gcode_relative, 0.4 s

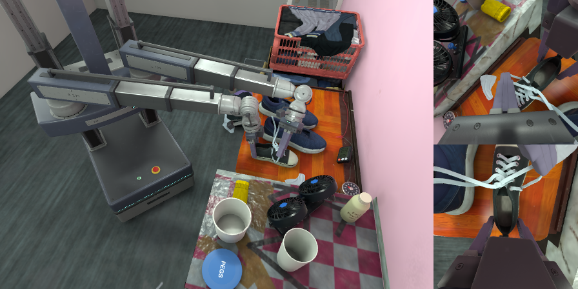R 569 413 32, 15 14 -98, 69 -72 0, 51. L 664 451 86, 35 -56 -75, -94 -15 -32, 0. Camera 1034 -57 912, -52 31 -80, 53 85 -1

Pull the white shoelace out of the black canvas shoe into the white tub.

T1 G91 G1 X0.0 Y0.0 Z0.0 A0.0 B0.0 C0.0 S41.3
T2 G91 G1 X-1.3 Y-10.2 Z9.7 A18.4 B-20.7 C-35.1 S0.0
